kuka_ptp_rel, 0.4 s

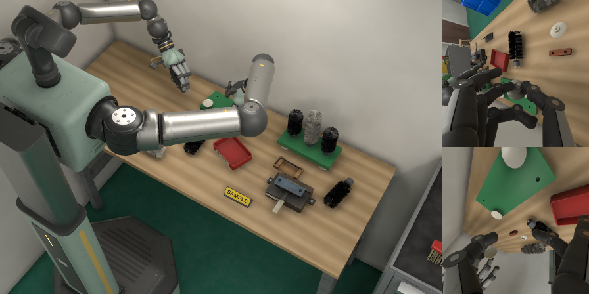R joints 83 52 -96 81 -66 27 -104, 559 -252 126, -8 52 -85, -71 -63 -31, 57, tips 0 -38 135, 23 101 131, 0 36 136, -23 99 132. L joints 74 19 -83 72 -65 27 40, 527 -77 154, -31 -66 -68, 11 69 -72, 11, tips 0 20 147, 23 -31 146, 0 -9 142, -23 22 97. Torso joints 782. Base. Camera -535 -988 1696, 48 34 -81, 55 -83 -3

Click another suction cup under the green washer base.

R: PTP_REL {A1 -11.42, A2 6.62, A3 7.62, A4 2.91, A5 12.35, A6 20.76, A7 -5.05}
R: GRIP(56.4)
R: SET_ring({ring_x 0.0, ring_y 0.3, ring_z 0.6})
L: PTP_REL {A1 4.80, A2 0.80, A3 -5.23, A4 6.01, A5 5.40, A6 0.55, A7 -20.69}
L: GRIP(0.0)
L: SET_thumb({thumb_x 0.0, thumb_y -0.5, thumb_z -0.4})
